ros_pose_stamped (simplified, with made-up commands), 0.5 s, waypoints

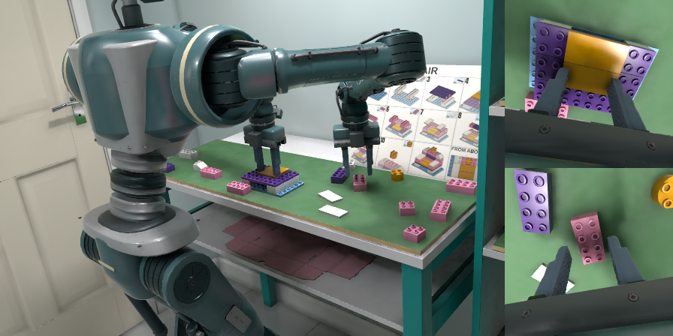R 455 -218 57, 0 -1 -100, 57 -82 1, 45. L 352 -1 62, 1 0 -100, 0 -100 0, 48. Base. Camera -535 -880 531, 64 68 -35, 69 -71 -12
right_pose: {position: {x: 0.4550, y: -0.2183, z: 0.0574}, orientation: {x: 0.954, y: 0.299, z: -0.001, w: 0.004}}
right_gripper: {position: 0.0447}
left_pose: {position: {x: 0.3518, y: -0.0010, z: 0.0619}, orientation: {x: -1.000, y: 0.001, z: -0.006, w: 0.001}}
left_gripper: {position: 0.0476}
base: {forward: 0.0000, left: 0.0000, turn_left: 0.000}

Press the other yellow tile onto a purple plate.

right_pose: {position: {x: 0.4567, y: -0.2189, z: 0.0563}, orientation: {x: 0.954, y: 0.299, z: -0.002, w: 0.003}}
left_pose: {position: {x: 0.3519, y: -0.0008, z: 0.0622}, orientation: {x: -1.000, y: 0.001, z: -0.003, w: 0.003}}
left_gripper: {position: 0.0477}
base: {forward: 0.0001, left: -0.0002, turn_left: -0.001}
